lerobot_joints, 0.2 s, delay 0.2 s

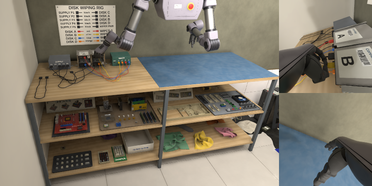R joints -27 6 134 -9 -73 24, 320 -321 187, 0 0 -100, 94 -34 0, 96, tips 15 -12 123, 26 105 124, 5 106 125, -16 106 122, -40 102 103. L joints -8 22 92 -14 -90 122, 346 522 92, 22 6 -97, 41 -91 4, 0, tips 15 -40 109, 21 -50 110, 5 -45 63, -12 -43 56, -28 -40 51. Torso joints 664. Base. Camera -1478 659 736, 85 -24 -47, -25 -97 3
{"right_j1.pos": -26.8, "right_j2.pos": 6.1, "right_j3.pos": 133.7, "right_j4.pos": -9.3, "right_j5.pos": -72.5, "right_j6.pos": 24.3, "right_grip.pos": 100, "right_thumb_x.pos": 15.0, "right_thumb_y.pos": -12.0, "right_thumb_z.pos": 123.1, "right_index_x.pos": 25.9, "right_index_y.pos": 105.4, "right_index_z.pos": 124.4, "right_middle_x.pos": 5.0, "right_middle_y.pos": 106.3, "right_middle_z.pos": 125.3, "right_ring_x.pos": -16.1, "right_ring_y.pos": 106.2, "right_ring_z.pos": 121.7, "right_little_x.pos": -39.7, "right_little_y.pos": 102.0, "right_little_z.pos": 103.2, "left_j1.pos": -8.2, "left_j2.pos": 22.2, "left_j3.pos": 92.4, "left_j4.pos": -14.2, "left_j5.pos": -89.9, "left_j6.pos": 121.7, "left_grip.pos": 0, "left_thumb_x.pos": 15.5, "left_thumb_y.pos": -40.1, "left_thumb_z.pos": 108.5, "left_index_x.pos": 21.1, "left_index_y.pos": -50.3, "left_index_z.pos": 109.9, "left_middle_x.pos": 5.0, "left_middle_y.pos": -44.7, "left_middle_z.pos": 63.0, "left_ring_x.pos": -11.7, "left_ring_y.pos": -42.6, "left_ring_z.pos": 55.9, "left_little_x.pos": -27.7, "left_little_y.pos": -39.8, "left_little_z.pos": 51.1, "t1.pos": 663.6, "forward.pos": 0.0, "left.pos": 0.0, "turn_left.pos": 0.0}

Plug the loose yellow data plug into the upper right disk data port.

{"right_j1.pos": -27.0, "right_j2.pos": 6.1, "right_j3.pos": 133.7, "right_j4.pos": -9.3, "right_j5.pos": -72.5, "right_j6.pos": 24.4, "right_grip.pos": 100, "right_thumb_x.pos": 15.0, "right_thumb_y.pos": -12.0, "right_thumb_z.pos": 123.1, "right_index_x.pos": 25.9, "right_index_y.pos": 105.4, "right_index_z.pos": 124.4, "right_middle_x.pos": 5.0, "right_middle_y.pos": 106.3, "right_middle_z.pos": 125.3, "right_ring_x.pos": -16.1, "right_ring_y.pos": 106.2, "right_ring_z.pos": 121.8, "right_little_x.pos": -39.7, "right_little_y.pos": 102.0, "right_little_z.pos": 103.2, "left_j1.pos": -9.1, "left_j2.pos": 22.5, "left_j3.pos": 93.1, "left_j4.pos": -13.9, "left_j5.pos": -89.8, "left_j6.pos": 122.0, "left_grip.pos": 0, "left_thumb_x.pos": 16.5, "left_thumb_y.pos": -46.0, "left_thumb_z.pos": 105.2, "left_index_x.pos": 20.6, "left_index_y.pos": -43.8, "left_index_z.pos": 105.0, "left_middle_x.pos": 5.0, "left_middle_y.pos": -44.7, "left_middle_z.pos": 63.4, "left_ring_x.pos": -11.6, "left_ring_y.pos": -42.8, "left_ring_z.pos": 56.6, "left_little_x.pos": -27.5, "left_little_y.pos": -40.1, "left_little_z.pos": 51.8, "t1.pos": 663.6, "forward.pos": -0.2, "left.pos": 0.0, "turn_left.pos": 0.0}
